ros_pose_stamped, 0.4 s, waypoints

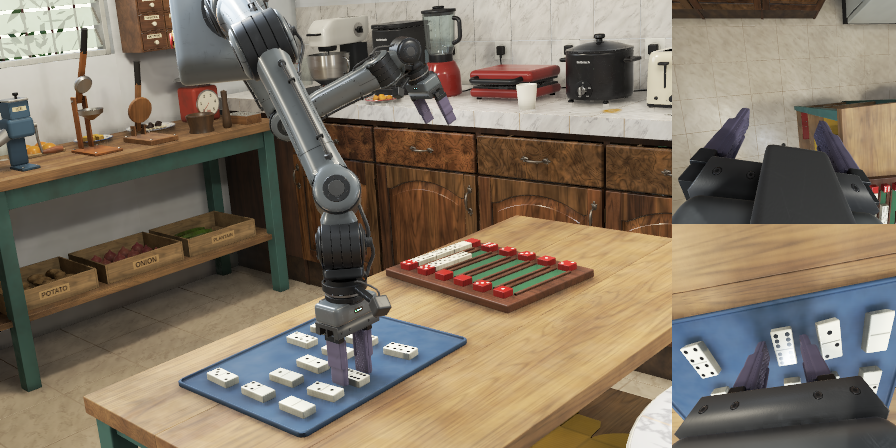R 129 -774 844, 0 0 -100, -80 -60 0, 44. L 580 255 1057, 41 8 -91, 33 -94 7, 94. Base. Camera -57 -2026 1434, 14 95 -27, 98 -17 -8
right_pose: {position: {x: 0.1294, y: -0.7737, z: 0.8435}, orientation: {x: 0.894, y: -0.449, z: 0.000, w: 0.003}}
right_gripper: {position: 0.0439}
left_pose: {position: {x: 0.5796, y: 0.2554, z: 1.0574}, orientation: {x: -0.961, y: -0.173, z: -0.214, w: 0.000}}
left_gripper: {position: 0.0940}
base: {forward: 0.0000, left: 0.0000, turn_left: 0.000}

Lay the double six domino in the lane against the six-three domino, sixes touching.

right_pose: {position: {x: 0.1284, y: -0.7740, z: 0.8427}, orientation: {x: 0.893, y: -0.450, z: 0.000, w: 0.002}}
right_gripper: {position: 0.0000}
left_pose: {position: {x: 0.5796, y: 0.2553, z: 1.0574}, orientation: {x: -0.961, y: -0.173, z: -0.214, w: 0.000}}
base: {forward: -0.0001, left: -0.0001, turn_left: 0.000}
